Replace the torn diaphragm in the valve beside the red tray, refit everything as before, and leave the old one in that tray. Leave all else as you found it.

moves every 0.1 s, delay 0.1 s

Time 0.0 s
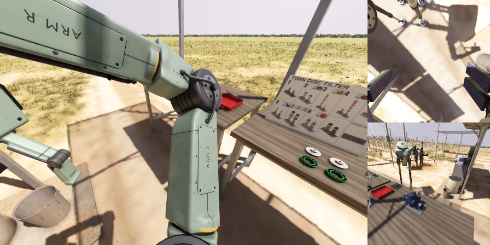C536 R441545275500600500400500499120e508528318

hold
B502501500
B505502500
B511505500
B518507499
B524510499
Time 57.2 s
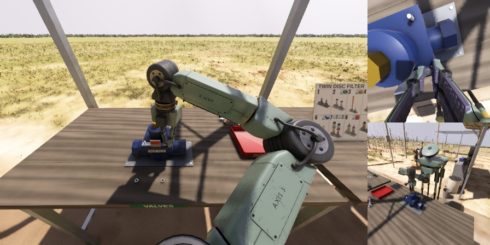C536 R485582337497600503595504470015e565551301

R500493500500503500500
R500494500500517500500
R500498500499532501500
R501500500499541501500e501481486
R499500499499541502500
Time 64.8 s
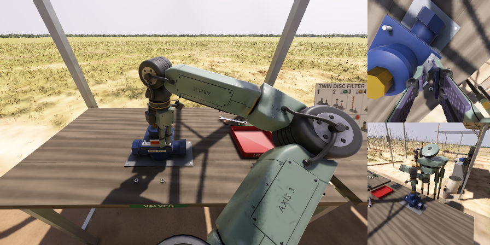C536 R482580336497600503561505421014e564540295

R526504521
R520500517
R507496507
R490495494
R479495484
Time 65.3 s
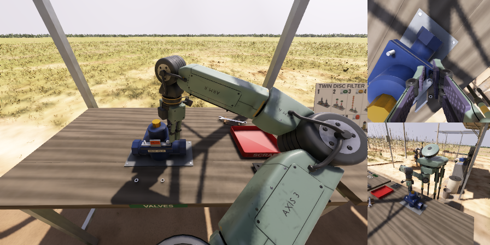C536 R489579341496600502561504421015e565541294

R477501482
R483505486
R496508497
R509507508
R522505517e509512498
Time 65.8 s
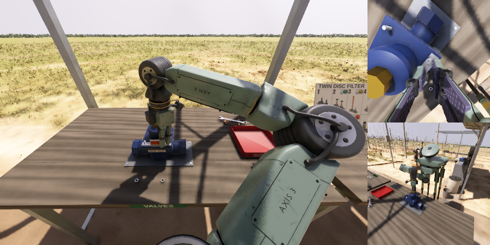C536 R482580336497600503561504421015e564540295

R525501521
R519495516
R506492507
R489493493
R479496484
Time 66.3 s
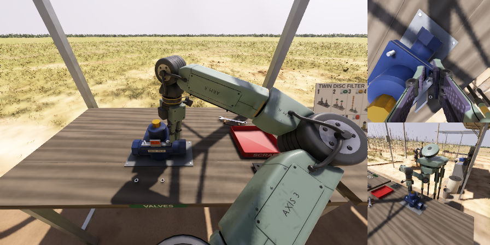C536 R489579341497600503561504421015e565542294

R477501482
R483505486
R496508497
R510508508
R522506517
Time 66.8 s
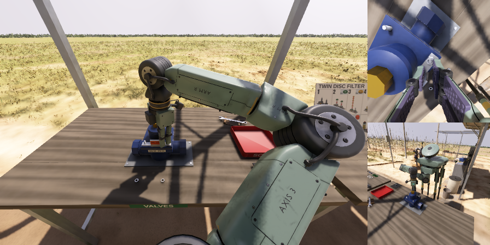C536 R482580336497600503561505421014e563540295

R526504521
R520500517
R508497507
R491495494e496497503
R479495484
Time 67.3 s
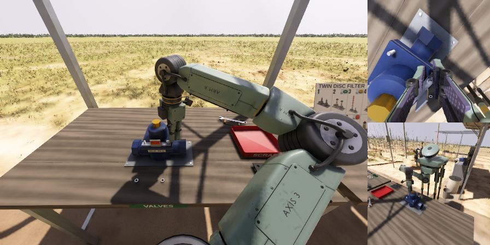C536 R490580342496600502561504421015e566542293

R476500482
R482505486
R496508497
R510508508
R522506517
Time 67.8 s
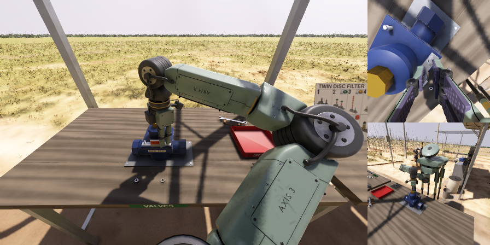C536 R482580336497600503561505421014e563540295

R527504522
R520500516
R509497507
R492495494
R479495484
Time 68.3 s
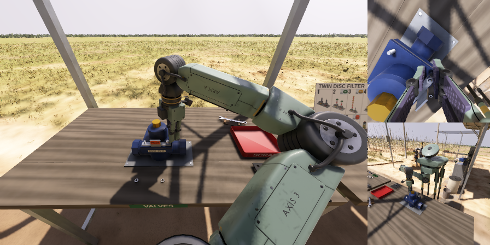C536 R490580341496600502561504421015e566542293

R476500481
R483506486
R496508497e500504504
R510507508e505509501
R521505517e509511497
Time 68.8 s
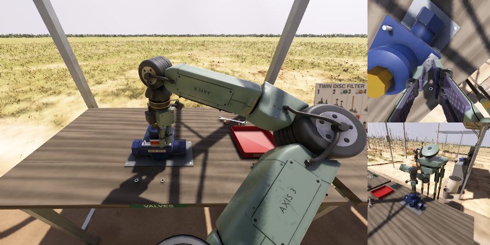C536 R482580336497600503561504421015e563540295

R525502522e509510495
R518495516e505504497
R507492506e501499498
R492493493e497494500
R484497485e495493501
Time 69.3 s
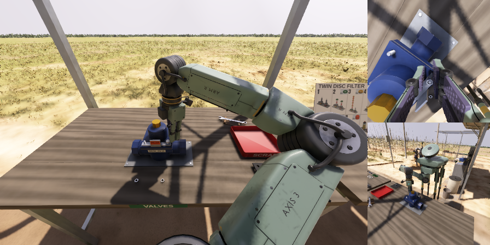C536 R490580342497600503561504421015e566542294

R487500487e496495501
R494500494e498499501
hold
hold
R500501500500509500504
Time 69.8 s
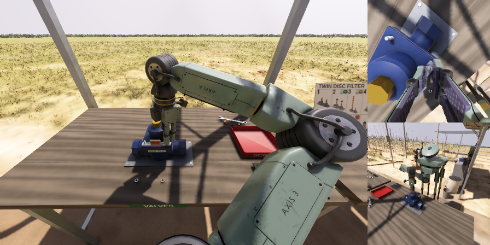C536 R485579337497600503561504421015e564540294

R500503500500517500500e500499499
R500506500499514500500e502507504
R500508500499506501500e503513507
Re502509505
R500502500
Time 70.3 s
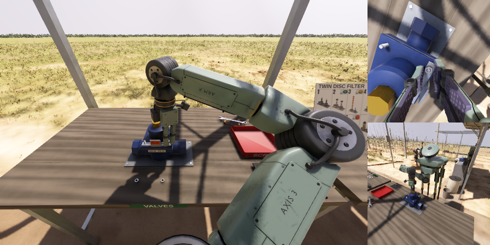C536 R485581337497600503546504411019e565543295

hold
hold
R500500500500500500489
hold
hold
hold
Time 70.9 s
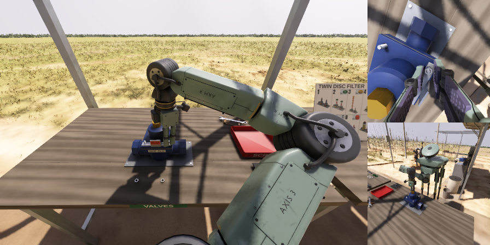C536 R485581337497600503546504411013e565543295

hold
hold
R500499500501487499500
R500498500502464498500
R499498500501459499500
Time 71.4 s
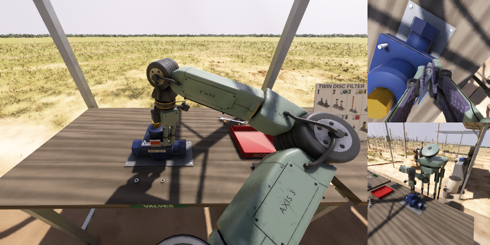C536 R485581337497600503557504418012e565546297

R500499500500476499500
hold
hold
R500500500500500500500
hold
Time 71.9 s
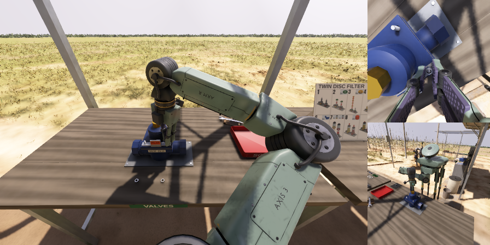C536 R485581337497600503579504439012e565548299

hold
R503491498500493500500
R508484496500483499500
R519490488500468498500e510500487
R526502481500456498500e519498473
R524515474499448498500e523503470
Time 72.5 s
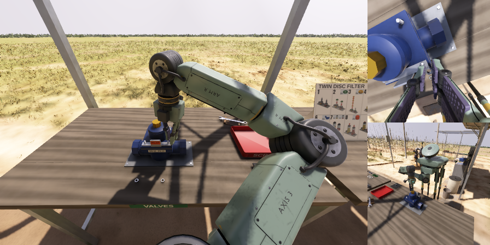C536 R490577334498600502594503467012e566548298

R517523471499444498500e520508475
R507531470499442498500e515508480
R499533472499442498500e510507487
R493536474499441499500e507515498
R492539478499441499500e506517502
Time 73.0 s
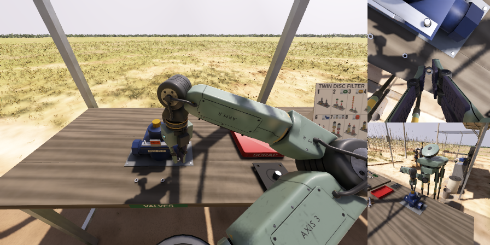C536 R495592319500600500573499569012e576553286

R493539484500445500500e505521504
R495537490500451500500e504514501
R497530495500466501500e502513501
R499524498500481500500
R500513500500493500500
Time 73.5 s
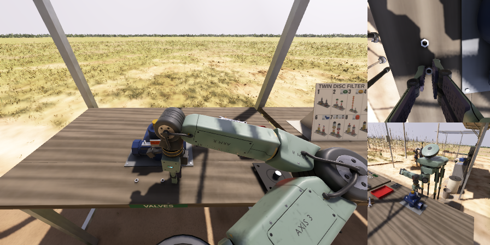C536 R492609314500600500511500599012e577559287

hold
hold
hold
R500500500500500500510
R500500500500500500507
hold
